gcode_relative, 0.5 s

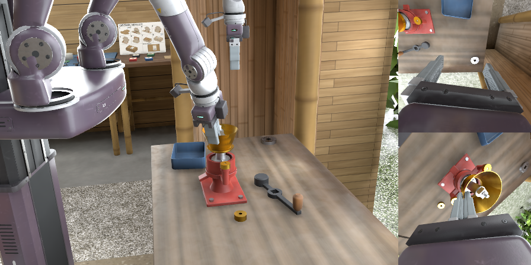R 398 8 180, 11 33 -94, 30 89 35, 5. L 455 320 318, 0 0 -100, 0 100 0, 94. Base. Camera 453 -956 552, -9 93 -35, 100 8 -5

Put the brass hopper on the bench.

T1 G91 G1 X-3.0 Y-12.8 Z87.9 A0.5 B-0.2 C-0.1 S4.7
